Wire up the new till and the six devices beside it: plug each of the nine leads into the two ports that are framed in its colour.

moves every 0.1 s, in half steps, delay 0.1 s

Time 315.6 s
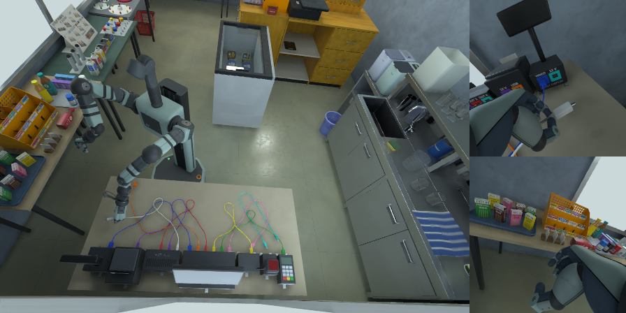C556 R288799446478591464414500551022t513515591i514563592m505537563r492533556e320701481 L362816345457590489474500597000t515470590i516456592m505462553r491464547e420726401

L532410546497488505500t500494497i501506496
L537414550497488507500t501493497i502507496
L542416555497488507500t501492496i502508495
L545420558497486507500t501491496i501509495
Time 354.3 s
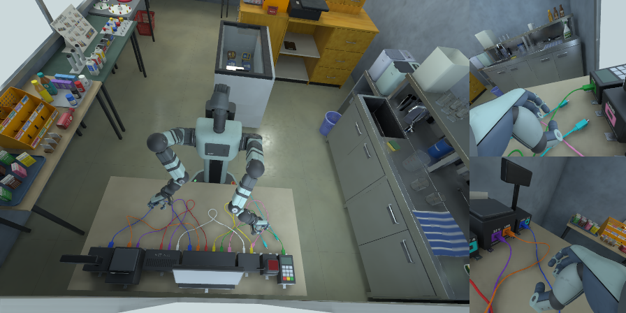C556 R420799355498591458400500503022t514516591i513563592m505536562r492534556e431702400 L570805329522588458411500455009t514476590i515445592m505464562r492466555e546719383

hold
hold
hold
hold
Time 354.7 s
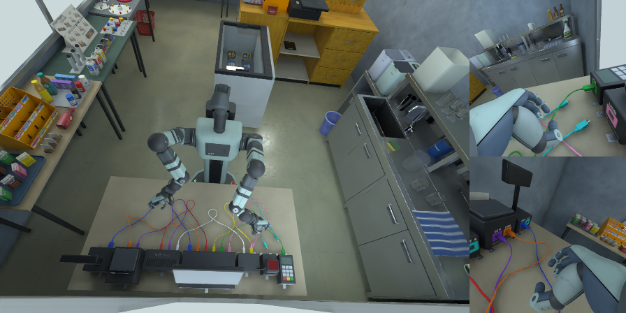C556 R421799355498591458400499503022t514515591i513563592m505536562r492534556e431702400 L571805329521588458411500455009t514476590i515445592m505464562r492466555e547719383

L502510500t500502501i500498500
L507524494
L513544485502500502500t500502500
L518562480
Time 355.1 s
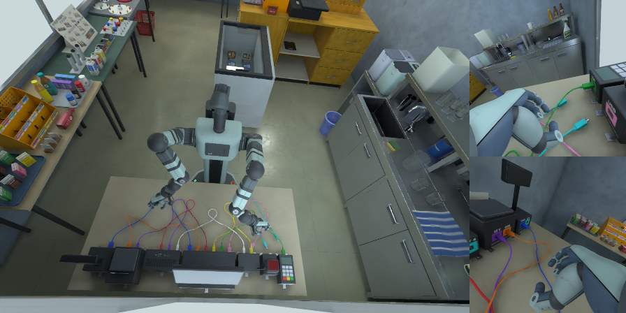C556 R421799355498591458400499503022t514515591i513563592m505536562r492534556e431702400 L572810328521589459411500455011t514478591i515444592m505464562r492466555e547724380

L520570478502502502500
L520570478502502502500
L517562482
L512552487500500502500
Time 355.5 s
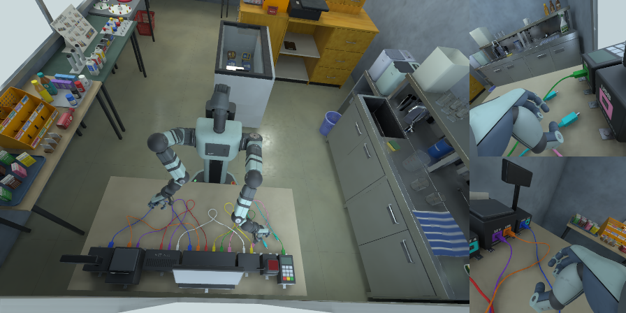C556 R421799355498591458400499503022t514515591i513563592m505536562r492534556e431702400 L576826322520590460411500455012t514478590i515443592m505464562r492466555e547738376

L507534493
L504516497
L500506502
hold
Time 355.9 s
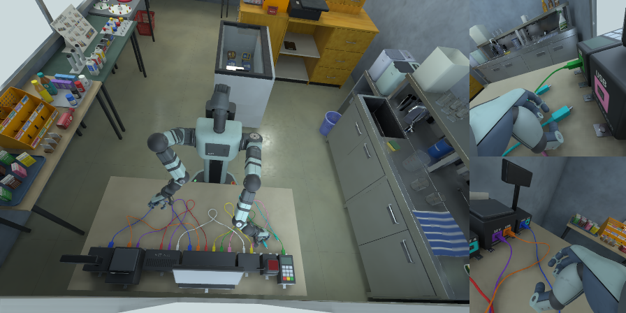C556 R421799355498591458400499503022t514516591i513563592m505536562r492534556e431702400 L577831321519590460411499455012t514478590i515443592m505464562r492466555e546743375

hold
hold
L501502506
L500508508
L500512508
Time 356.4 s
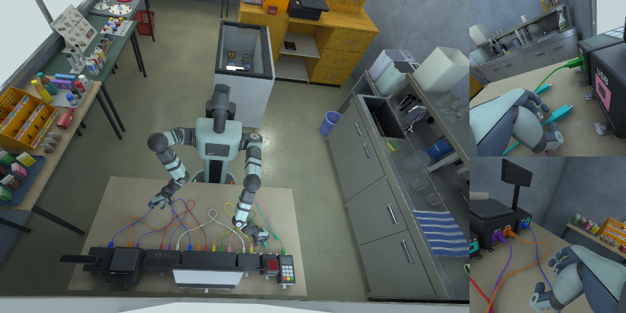C556 R421799355498591458400499503022t514515591i513563592m505536562r492534556e431702400 L577832322519590460411499455012t514478590i515443592m505464562r492466555e547744375

L499512504
L500508502
L500506502
Li499500500
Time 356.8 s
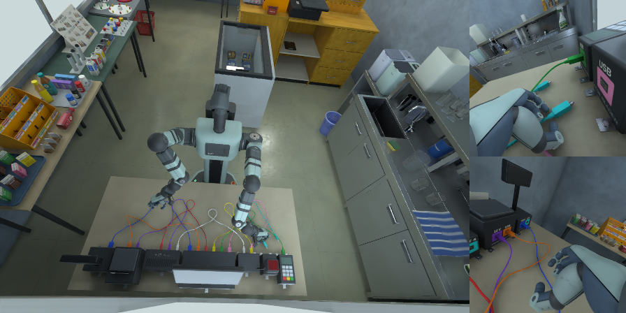C556 R421799355498591458400499503022t514515591i513563592m505536562r492534556e431702400 L577834322520590460411499455012t514478590i515444591m505464562r492466555e546745375

hold
Lt500500501
hold
Lt500499501i500501501
Lt500495501i500504501
L502500502
L502494502t500496500i501505500
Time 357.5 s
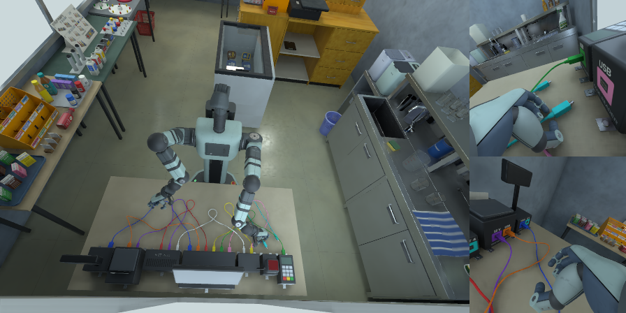C556 R421799355498591458400499503022t514515591i513563592m505536562r492534556e431702400 L577834322519590460411499455007t515475591i515446592m505464562r492466555e546745375

L501486504i501505500
L501470504t500499500i501505500
L501458504t500499500i501505500
L501464504t500498500i500505500
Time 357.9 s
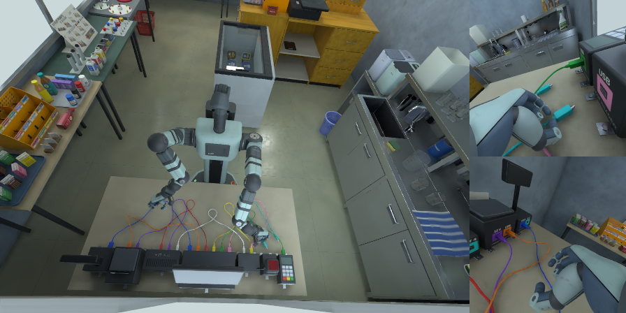C556 R421799355498591458400499503022t514515591i513563592m505536562r492534556e431702400 L577829322519590460411499455002t515472591i516452592m505464562r492466555e547740376

L500476502t500497500i500505500
Lt500496500i500504500
Lt500496500
L500498502t499495499
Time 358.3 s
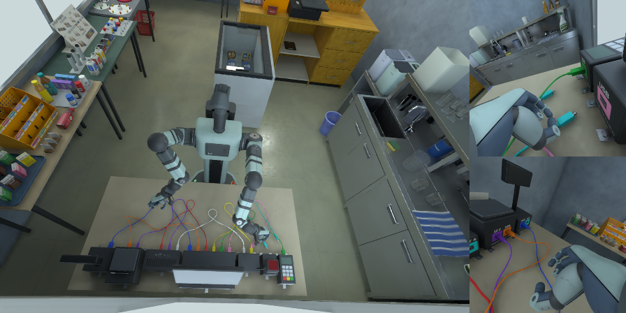C556 R421799355498591458400499503022t514515591i513563592m505536562r492534556e431702400 L577826322519590460411499455000t515469591i516457592m505464562r492466555e547738376

hold
Lt500500499i500497500
Lt500504500i499493500
Lt501508500i499490499
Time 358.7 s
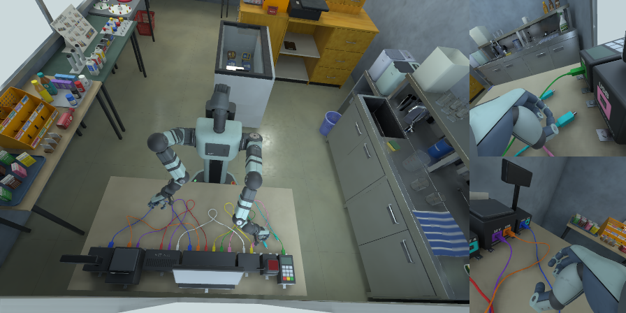C556 R421799355498591458400499503022t514516591i513563592m505536562r492534556e431702400 L577825322519590460411499455000t514467590i516455592m505464562r492466555e547738376

Lt500511500i499489499
Lt500512501i499489500
Lt499512500i499489500
Lt498512501i498489500
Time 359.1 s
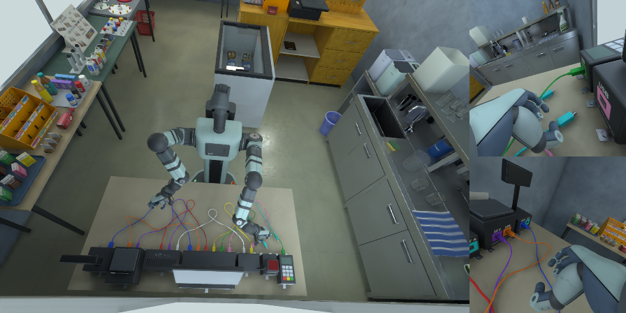C556 R421799355498591458400499503022t514515591i513563592m505536562r492534556e431702400 L577826322519590460411499455016t514481591i514441592m505464562r492466555e547738376

Lt498511501i498489501
Lt499510504i499490504
hold
Li500497502
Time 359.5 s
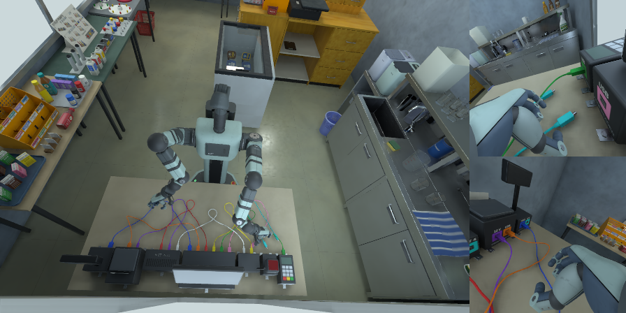C556 R421799355498591458400499503022t514515591i513563592m505536562r492534556e431702400 L577826322519590460411499455034t513493594i513428595m505464562r492466555e547738376

Lt500501500
L501498504
L499492506
L498482509
L493466516
